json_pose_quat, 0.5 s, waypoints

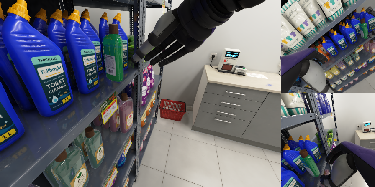R 715 -111 1385, 72 1 -69, -3 -100 -4, 70, tips 26 34 218, 37 130 219, 7 130 219, -22 131 213, -48 135 191. L 571 342 1513, 0 1 -100, -100 0 0, 168, tips 26 19 216, 37 -182 218, 7 -183 219, -22 -184 213, -49 -181 180. Camera 564 354 1506, 27 -82 -51, -94 -33 3
{"right": {"position": [0.715, -0.111, 1.385], "rotation": [0.014, -0.919, 0.023, -0.393], "gripper": 0.070, "thumb": [0.026, 0.034, 0.218], "index": [0.037, 0.130, 0.219], "middle": [0.007, 0.130, 0.219], "ring": [-0.022, 0.131, 0.213], "little": [-0.048, 0.135, 0.191]}, "left": {"position": [0.571, 0.342, 1.513], "rotation": [0.002, -0.709, 0.706, 0.002], "gripper": 0.168, "thumb": [0.026, 0.019, 0.216], "index": [0.037, -0.182, 0.218], "middle": [0.007, -0.183, 0.219], "ring": [-0.022, -0.184, 0.213], "little": [-0.049, -0.181, 0.180]}}

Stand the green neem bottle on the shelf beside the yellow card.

{"right": {"position": [0.819, -0.126, 1.373], "rotation": [-0.023, -0.886, 0.043, -0.461], "thumb": [0.026, 0.033, 0.218], "index": [0.037, 0.129, 0.219], "ring": [-0.022, 0.132, 0.213]}, "left": {"rotation": [0.001, -0.708, 0.706, 0.001]}}
